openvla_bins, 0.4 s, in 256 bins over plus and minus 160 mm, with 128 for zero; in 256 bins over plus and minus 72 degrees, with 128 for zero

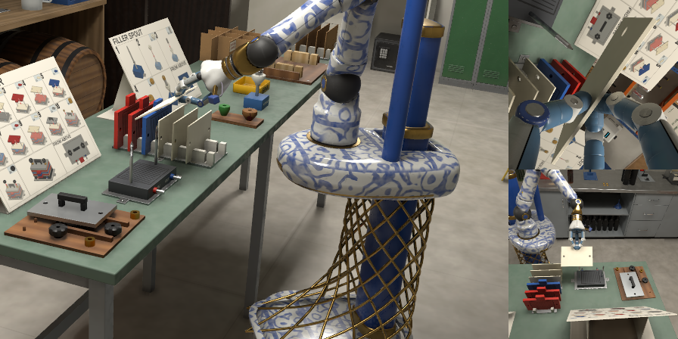R -186 -191 1873, -82 36 45, -47 -87 -17, 0, tips 0 -10 147, 5 4 146, -6 4 146. Base. Camera 1635, 8 -92 -38

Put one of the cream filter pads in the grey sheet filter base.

107 162 101 138 118 153 10 128 128 128 128 128 128 128 128 128 128 128 128
